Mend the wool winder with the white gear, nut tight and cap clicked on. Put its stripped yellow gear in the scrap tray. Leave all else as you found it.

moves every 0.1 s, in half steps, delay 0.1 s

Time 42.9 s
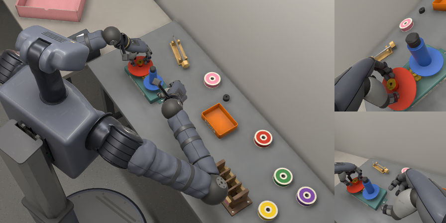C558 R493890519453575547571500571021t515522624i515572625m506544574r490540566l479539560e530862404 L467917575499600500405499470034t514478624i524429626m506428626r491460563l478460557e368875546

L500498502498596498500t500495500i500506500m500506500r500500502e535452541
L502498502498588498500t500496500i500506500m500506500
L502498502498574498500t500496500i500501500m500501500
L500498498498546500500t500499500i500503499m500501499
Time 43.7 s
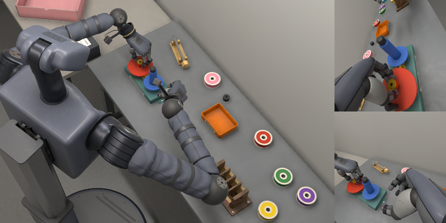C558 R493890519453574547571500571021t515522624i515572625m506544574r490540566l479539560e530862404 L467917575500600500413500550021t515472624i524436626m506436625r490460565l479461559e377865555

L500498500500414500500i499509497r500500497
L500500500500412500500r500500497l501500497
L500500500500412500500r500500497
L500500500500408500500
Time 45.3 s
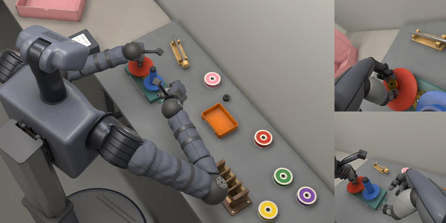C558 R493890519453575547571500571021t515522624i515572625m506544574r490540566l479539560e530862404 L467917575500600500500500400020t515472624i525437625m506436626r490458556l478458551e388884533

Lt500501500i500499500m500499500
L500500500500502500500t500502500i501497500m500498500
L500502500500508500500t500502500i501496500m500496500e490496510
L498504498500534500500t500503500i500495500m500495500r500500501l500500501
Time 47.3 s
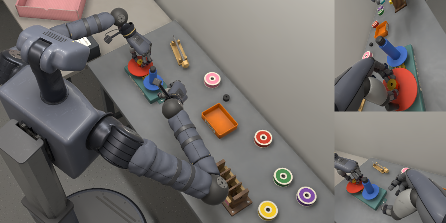C558 R493890519453574547571500571021t515522624i515572625m506544574r490540566l479539560e530862404 L467917575500600500414500550020t515472624i524436625m506436625r490460563l479461558e375864556

L500498498500418500500t503486496m500506498r500500497l501499497e450538471
L500498500500410500500t503484496i498508498e461550459
L500498500500406498500t504483495i498509498m500508497r500500497l500500498
L500498500502406498500r500499497l500500498
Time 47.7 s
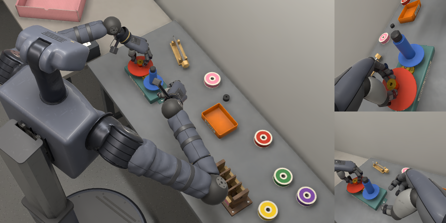C558 R493890519453575547571500571021t515522624i515572625m506544574r490540566l479539560e530862404 L466917575499600499400499499020t514471624i524436625m506436625r490460560l479460555e368870551

L500500500502402500500l500500498
L502500500502396500500r499499498l500499498
L502498500502392500500
L502496500500392500500
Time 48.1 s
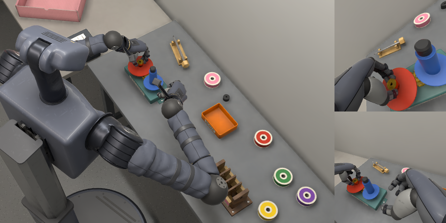C558 R493890519453575547571500571021t515522624i515572625m506544574r490540566l479539560e530862404 L466917575500600499426500432020t515471624i524436626m506436625r490459557l479460552e370879542

L502494500500402502500r500499499l500499499
L502492500502416502500
L500492500502446500500
L500492500502478500500
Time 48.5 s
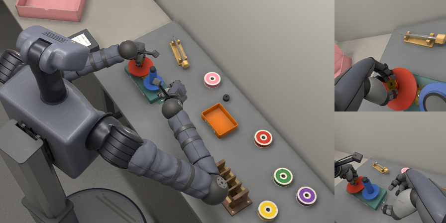C558 R493890519453575547571500571021t515522624i515572625m506544574r490540566l479539560e530862404 L467917575500600499490499401020t515471624i524436626m506436625r490458556l478459551e386886532

hold
hold
L500494502t503485495m500507497r500499500
L500496502t501493498i499504499m500503499
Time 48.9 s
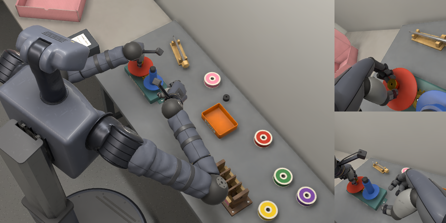C558 R493890519453575547571500571021t515522624i515572625m506544574r490540566l479539560e530862404 L466917575500600500499500400020t515471624i524436626m506436625r490458556l478459551e389886530

L500498502t499500500i500499500m500499500r500501500
L500500500500506500500t500501500i500498500m500498500r500501500
L500500500500532500500t500502500i500496500m500496500
L500502500500560500500t501503500i500495500m500496500
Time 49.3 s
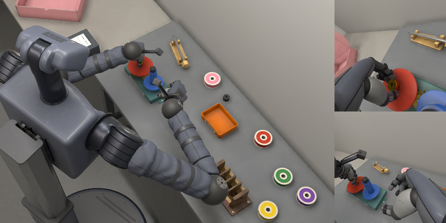C558 R493890519453574547571500571021t515522624i515572625m506544574r490540566l479539560e530862404 L467917575500600500489500401025t514474625i524434626m506434625r490459556l478459551e386886532

L498502500500584500500t501505500i500493500m500495500r500501502l500501502
L498502498500600500500i500496500m500496500r500501506l500502505e417468551
L498502498498606500500t500501500r500501505l500501504
L498500500498606500500
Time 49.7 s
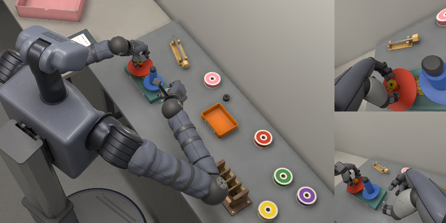C558 R493890519453575547571500571021t515522624i515572625m506544574r490540566l479539560e530862404 L467917575499600500427500432035t515479625i524428626m506429625r490460561l478460555e371880542

L498500500498600500500r500500502l501500502
L498500500498596498500t500497500i500504500m500502500r500500505l501501504
L500500500498594498500t500494500i500507500m500505500
L500500500500592498500t500494500i500507500m500505500
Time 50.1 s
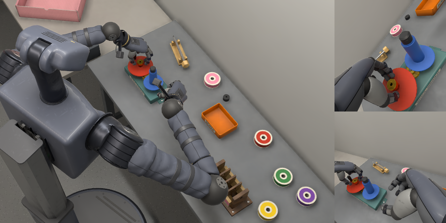C558 R493890519453574547571500571021t515522624i515572625m506544574r490540566l479539560e530862404 L466917575499600500401499490031t515476625i524430626m506430625r490460565l479461558e367871550

L500500500498588500500t500495500i500507500m500505500
L500500500498580500500t500495500i500503499m500505500
L500500500500562498500t499500500m500502500
L500500498500530500500t500493498i499506498m500502499r500500499
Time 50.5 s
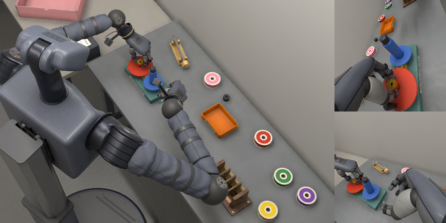C558 R493890519453574547571500571021t515522624i515572625m506544574r490540566l479539560e530862404 L467917575500600500413500550022t516473625i524435626m506435626r490460566l479461559e376865555

L498500498500494500500t500487496i499509498m500504498r500500497l500500498
L498500500500458500500t501486496l501500497
L498500500500432500500t501486496m500504498r500500497
L500500500500416500500i498508498m500505498r500500497l501499497e448532475
